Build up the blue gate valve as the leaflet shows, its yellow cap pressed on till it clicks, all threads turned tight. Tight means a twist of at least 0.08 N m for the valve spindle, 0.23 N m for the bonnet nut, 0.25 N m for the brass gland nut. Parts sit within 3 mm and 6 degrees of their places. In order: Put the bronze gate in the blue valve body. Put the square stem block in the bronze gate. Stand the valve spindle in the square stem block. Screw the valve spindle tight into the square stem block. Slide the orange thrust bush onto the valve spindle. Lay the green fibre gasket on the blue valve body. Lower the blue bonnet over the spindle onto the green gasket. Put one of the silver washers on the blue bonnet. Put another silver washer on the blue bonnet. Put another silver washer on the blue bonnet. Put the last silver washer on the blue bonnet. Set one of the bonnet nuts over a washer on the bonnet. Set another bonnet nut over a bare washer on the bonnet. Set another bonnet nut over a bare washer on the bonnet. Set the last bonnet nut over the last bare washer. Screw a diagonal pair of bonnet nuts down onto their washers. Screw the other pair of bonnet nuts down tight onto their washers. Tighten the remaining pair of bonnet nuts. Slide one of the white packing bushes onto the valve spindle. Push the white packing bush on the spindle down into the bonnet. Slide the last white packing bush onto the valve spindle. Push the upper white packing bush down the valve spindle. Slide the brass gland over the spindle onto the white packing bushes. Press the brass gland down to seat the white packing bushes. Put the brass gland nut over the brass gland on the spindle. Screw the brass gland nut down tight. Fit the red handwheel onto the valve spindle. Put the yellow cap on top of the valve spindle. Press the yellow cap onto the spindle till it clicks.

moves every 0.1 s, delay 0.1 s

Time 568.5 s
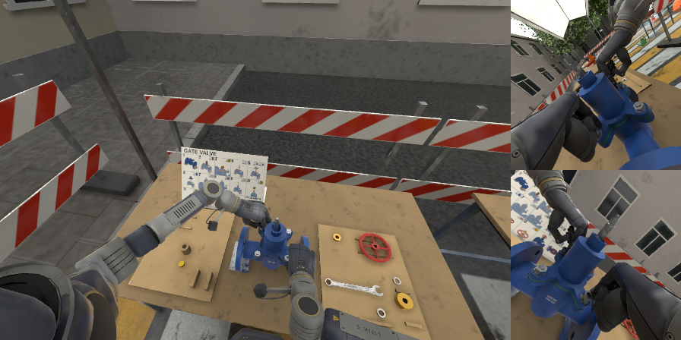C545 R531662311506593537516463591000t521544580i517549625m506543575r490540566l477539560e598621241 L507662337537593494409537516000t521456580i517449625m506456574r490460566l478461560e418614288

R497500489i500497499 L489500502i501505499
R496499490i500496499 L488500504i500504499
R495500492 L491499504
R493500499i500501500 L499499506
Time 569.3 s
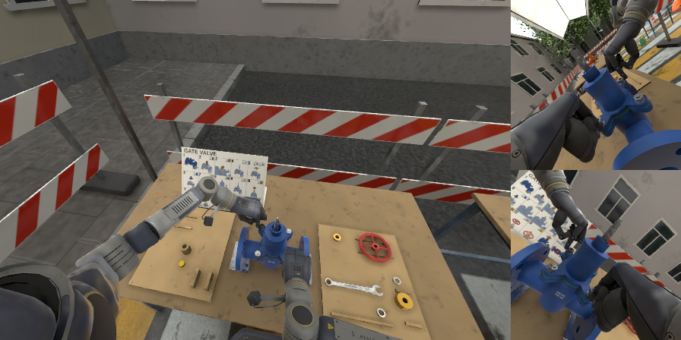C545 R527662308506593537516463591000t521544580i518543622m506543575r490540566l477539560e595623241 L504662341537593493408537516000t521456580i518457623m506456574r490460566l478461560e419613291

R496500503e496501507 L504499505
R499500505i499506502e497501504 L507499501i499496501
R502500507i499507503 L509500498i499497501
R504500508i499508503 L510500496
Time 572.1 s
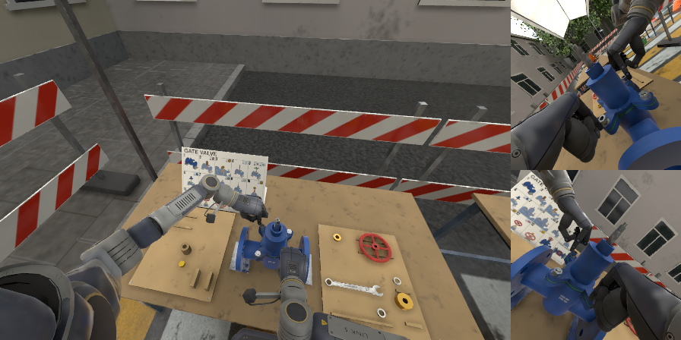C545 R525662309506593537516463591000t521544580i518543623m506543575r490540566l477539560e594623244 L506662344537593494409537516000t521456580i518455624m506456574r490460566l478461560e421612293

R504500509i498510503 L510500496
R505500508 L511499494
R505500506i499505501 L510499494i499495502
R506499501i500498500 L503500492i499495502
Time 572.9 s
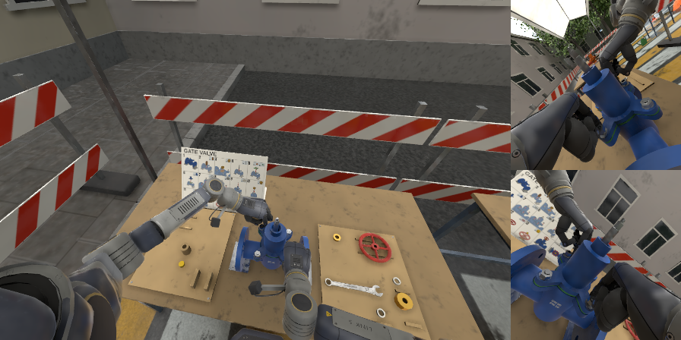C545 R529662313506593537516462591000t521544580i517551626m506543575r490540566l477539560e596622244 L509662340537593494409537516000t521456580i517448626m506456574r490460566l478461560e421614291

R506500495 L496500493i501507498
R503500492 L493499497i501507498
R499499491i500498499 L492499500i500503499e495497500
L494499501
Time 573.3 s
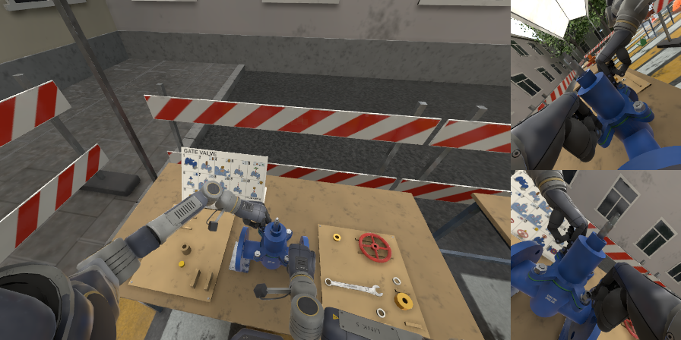C545 R531662311506593537516462591000t521544580i517549625m506543575r490540566l477539560e599620244 L507662337537593494409537516000t521456580i517451625m506456574r490460566l478461560e419615288

R498500498i501497499 L496499501
R498500499
hold
Ri500496499
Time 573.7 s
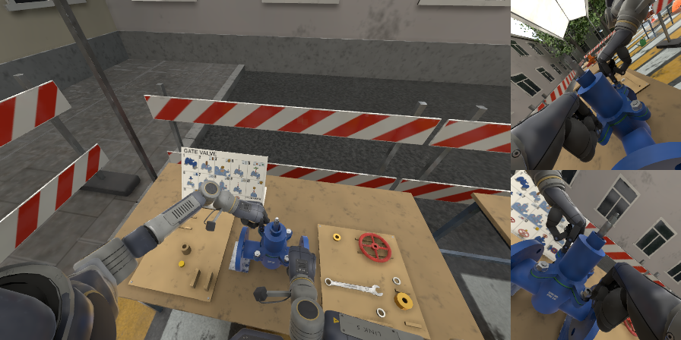C545 R531662310506593537516463591000t521544580i517548625m506543575r490540566l477539560e599620244 L506662337537593493409537516000t521456580i517452625m506456574r490460566l478461560e418614288

L498500502
R497499495i500498499 L495500502
R496499492 L491499503
R496500491 L489499504
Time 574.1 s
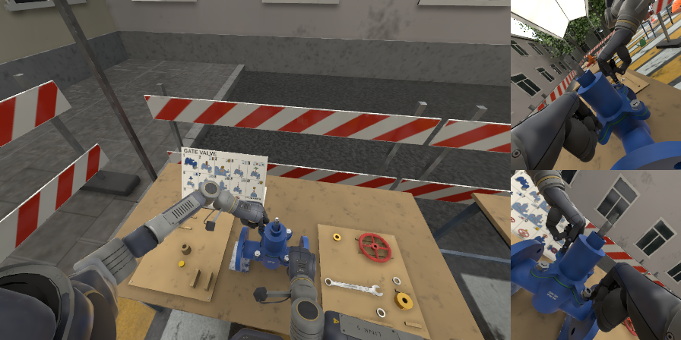C545 R531662309506593537516463591000t521544580i517546624m506543575r490540566l477539560e599619244 L505662337537593493409537516000t521456580i517452625m506456574r490460566l478461560e417614288

R496500492 L491499505
R494500499 L499500507
R492500505 L506500508i500499500
R491500505i500502501 L507499508i500498501
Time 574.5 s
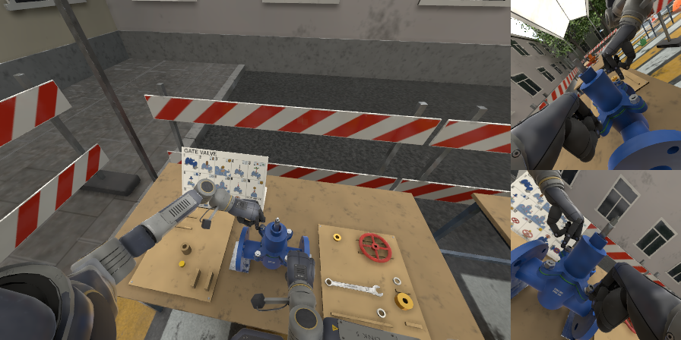C545 R529662307506593537516462591000t521544580i518545623m506543575r490540566l477539560e598620244 L503662339537593494409537516000t521456580i517454624m506456574r490460566l478461560e418614289

R492499503i499503501 L504499507i500498501
R494500502 L503499506i499498501
R496500503i499506502 L504499505i499496501
R499499505i499508503 L507499501i499495502
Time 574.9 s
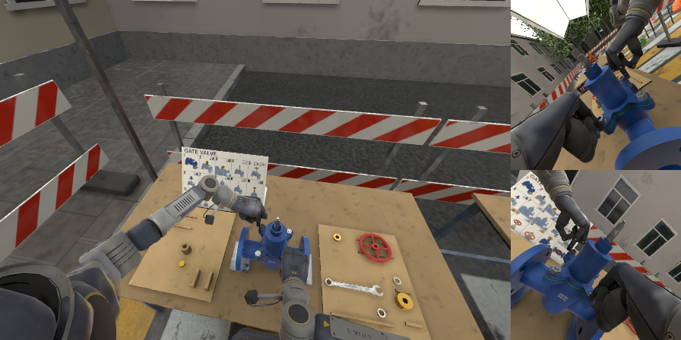C545 R526662308506593537516463591000t521544580i518543623m506543575r490540566l477539560e595623244 L505662343537593493409537516000t521456580i518457623m506456574r490460566l478461560e420613292

R501499507i498509503 L509500498
R503500508 L510500497
R505500509i499506502 L510500495i499496502
R506500508i499506502e499501496 L511499494i499494502
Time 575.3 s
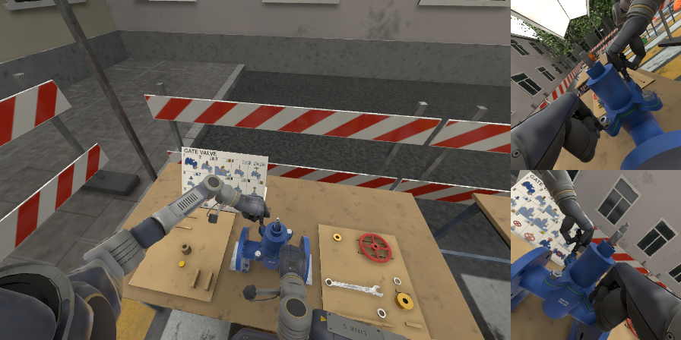C545 R525662311506593537516463591000t521544580i517547624m506543575r490540566l477539560e593624243 L507662344537593494409537515000t521456580i518456623m506456574r490460566l478461560e422613293

R505500506 L510499493
R505499500i500498500 L503499492i499496501e498500499
R507499495i501496499 L496499491i500501500e494500496
R508499495 L494499491e494502494
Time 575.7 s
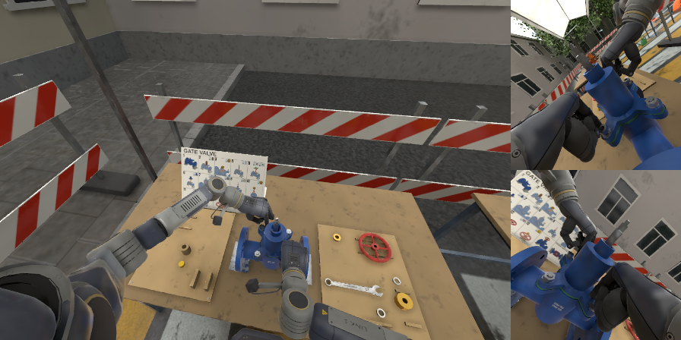C545 R526663314506593537516463591000t521544580i517551626m506543575r490540566l477539560e593624242 L510662341537593493409537516000t521456580i517450625m506456574r490460566l478461560e422613293

R508500496i500499500 L496500491i500503499e496503494
R507500496i500497499 L498500491i500502500e497502495
R506500495i500497499 L496500493
R503500493 L493500497i500503499
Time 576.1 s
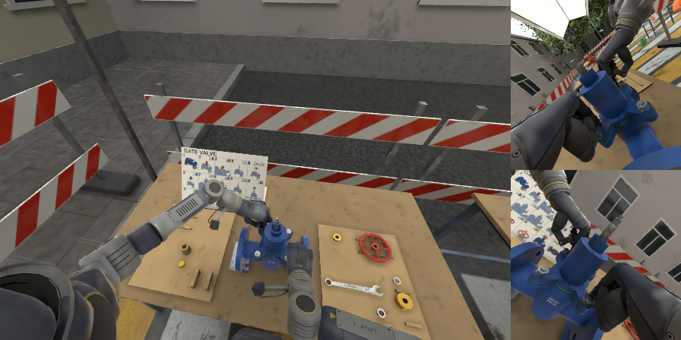C545 R530663312506593537516463591000t521544580i517549625m506543575r490540566l477539560e597621242 L509663338537593494409537516000t521456580i517450625m506456574r490460566l478461560e419614289

R499500490i500498499 L491500499
R497499490 L490499501
R496499490 L489499502i501503499
R495500490 L489499504i501503499
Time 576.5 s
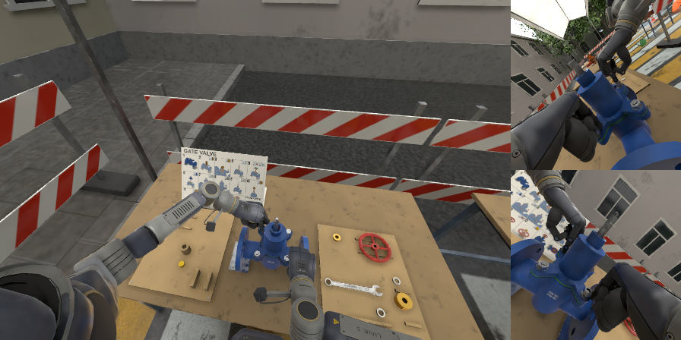C545 R531663310506593537516463591000t521544580i517547624m506543575r490540566l477539560e599620242 L506663337537593493409537516000t521456580i517450625m506456574r490460566l478461560e417615288

R495500492i500501500 L491500505
R494500499 L498500507
R492500505 L506499508
R491499505 L507499508
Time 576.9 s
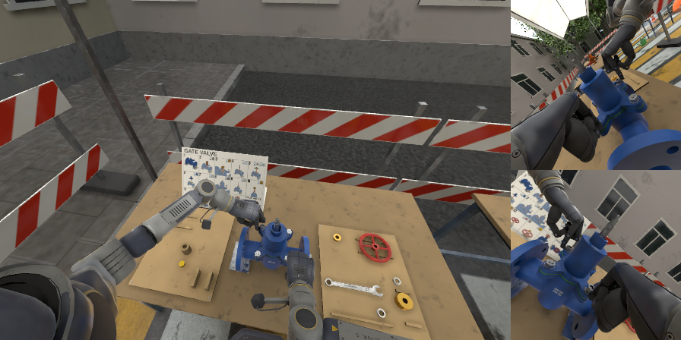C545 R529663307506593537516463591000t521544580i518545623m506543575r490540566l477539560e598621242 L503663339537593494409537516000t521456580i518454624m506456574r490460566l478461560e418614288

R491499504i499507502 L505499507i499498501
R494500503 L503499506i499494502
R496500503i499508503 L504500504i498493502
R500499505 L507500501i498494502
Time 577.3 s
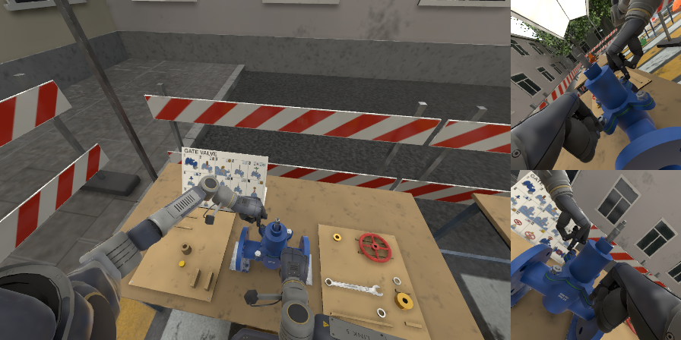C545 R525663308506593537516463591000t521543580i518544623m506543575r490540566l477539560e594623243 L505663343537593493409537516000t521456580i518457623m506456574r490460566l478461560e420613292

R502499508i499505502 L509499498i499494502
R504500509i498507502 L510499496
R505500508 L512500495e503499504
R505500508i499505502 L512500494
